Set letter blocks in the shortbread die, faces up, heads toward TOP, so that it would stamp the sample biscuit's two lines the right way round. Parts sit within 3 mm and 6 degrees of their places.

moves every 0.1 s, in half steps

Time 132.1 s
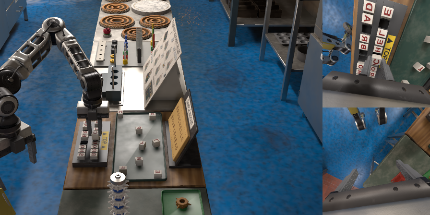C531 R404700500500600500562500578110e346657459 L443740607500600500600500504025e402661661

L500514500
L500526500
L500530500500498500500
L500524500500496500500
L500520500
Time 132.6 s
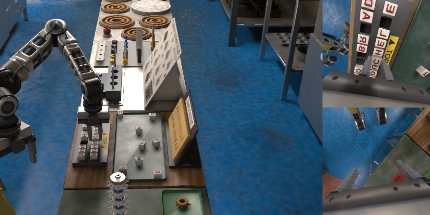C531 R404700500500600500562500578110e346657459 L443746607500600500600500506025e404662661

L500516500500502500500
L500510500
hold
hold
hold
L500504500500500500510
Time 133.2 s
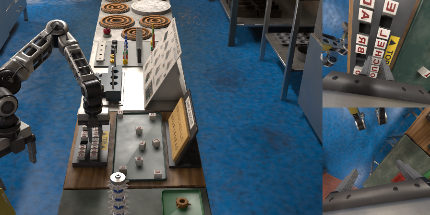C531 R404700500500600500562500578110e346657459 L443747607500600500600500505025e405663661

L500500500
L500480500
L503462499500498500500
L510466500500492500500
L524482500500482500500
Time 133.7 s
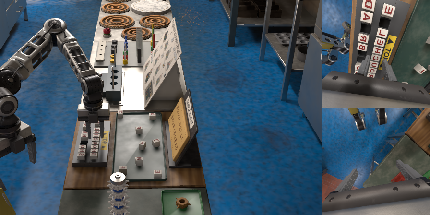C531 R404699500500600500562500578110e346657459 L444742607500600500600500507035e404662661

L547494499500464500500
L567498498500446500500
L586500496498432499500
L598500495498424499500
L603502496500420500500
